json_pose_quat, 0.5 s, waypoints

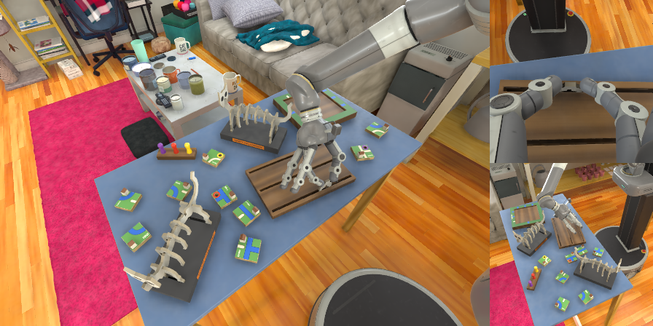R 500 62 63, -69 12 -71, 13 99 4, 23, tips 0 -25 176, 30 122 160, 0 22 178, -30 125 157. Camera 255 455 638, 56 -29 -77, -50 -86 -4
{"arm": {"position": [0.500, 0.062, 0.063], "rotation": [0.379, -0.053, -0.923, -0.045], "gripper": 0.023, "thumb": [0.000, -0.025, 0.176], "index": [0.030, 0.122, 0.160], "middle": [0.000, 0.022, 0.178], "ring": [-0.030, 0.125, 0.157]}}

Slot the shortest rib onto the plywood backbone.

{"arm": {"position": [0.499, 0.062, 0.063], "gripper": 0.000, "thumb": [0.000, -0.020, 0.176], "index": [0.030, 0.125, 0.156], "middle": [0.000, 0.015, 0.177], "ring": [-0.030, 0.124, 0.157]}}
